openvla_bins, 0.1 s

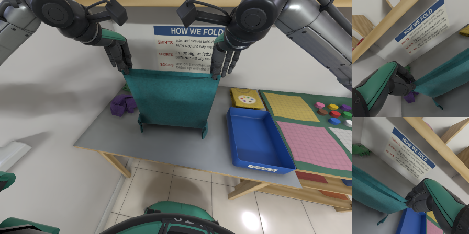R 120 -135 365, 3 55 83, 14 -83 54, 0, tips 14 40 125, 21 53 126, 3 51 126, -12 47 122, -27 48 110. L -165 -164 396, 5 55 83, -13 83 -54, 0, tips 15 -40 125, 21 -53 126, 5 -50 125, -12 -47 122, -27 -49 110. Base. Head 9 43. Camera 554, -1 -67 -74

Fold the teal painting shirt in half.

127 125 115 129 128 128 0 128 128 128 128 128 128 128 128 128 128 128 128 128 128 128 127 125 115 129 128 128 0 128 128 128 128 128 128 128 128 128 128 128 128 128 128 128 128 128 128 128 128
